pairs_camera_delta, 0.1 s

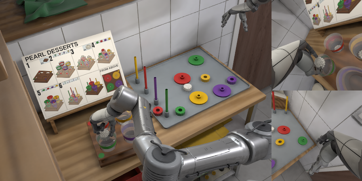R 523 -335 1571, 8 73 68, -80 -36 48, 104, tips 9 -10 133, 25 112 135, 6 113 135, -11 113 131. L -132 176 1245, 5 82 57, 98 8 -21, 26, tips 14 -21 134, 17 -79 135, 7 -47 73, -11 -44 65. Base. Camera 1112, -8 -73 -68

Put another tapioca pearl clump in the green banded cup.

R: position x=+0 y=+0 z=+0 middle middle_x=+0 middle_y=+0 middle_z=+0 ring ring_x=+0 ring_y=+0 ring_z=+0 | L: position x=+0 y=+3 z=+2 rotation rx=+0.0 ry=+0.0 rz=+0.0 grip=-15 thumb thumb_x=+0 thumb_y=-5 thumb_z=-1 index index_x=+0 index_y=+4 index_z=-1 middle middle_x=+0 middle_y=+0 middle_z=+0 ring ring_x=+0 ring_y=+0 ring_z=+0 | base forward=+0 left=+0 turn_left=+0.0
